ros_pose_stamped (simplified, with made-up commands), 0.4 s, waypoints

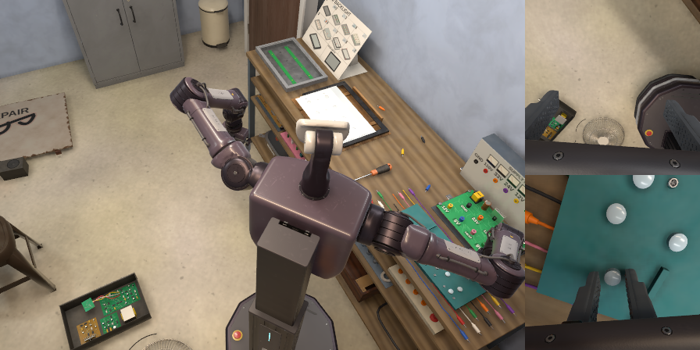R 355 -572 796, 0 1 -100, 15 99 0, 26. L 439 455 897, 0 0 -100, 0 -100 0, 110. Base. Camera -593 -146 2223, 56 26 -78, 44 -90 2
right_pose: {position: {x: 0.3551, y: -0.5717, z: 0.7958}, orientation: {x: -0.074, y: -0.997, z: -0.002, w: 0.002}}
right_gripper: {position: 0.0257}
left_pose: {position: {x: 0.4391, y: 0.4549, z: 0.8971}, orientation: {x: 1.000, y: 0.000, z: -0.001, w: 0.000}}
left_gripper: {position: 0.1100}
base: {forward: 0.0000, left: 0.0000, turn_left: 0.000}

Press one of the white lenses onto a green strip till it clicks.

right_pose: {position: {x: 0.3557, y: -0.5720, z: 0.7908}, orientation: {x: -0.074, y: -0.997, z: 0.001, w: 0.000}}
left_pose: {position: {x: 0.4389, y: 0.4551, z: 0.8971}, orientation: {x: 1.000, y: 0.000, z: -0.001, w: 0.000}}
base: {forward: 0.0003, left: 0.0000, turn_left: 0.000}
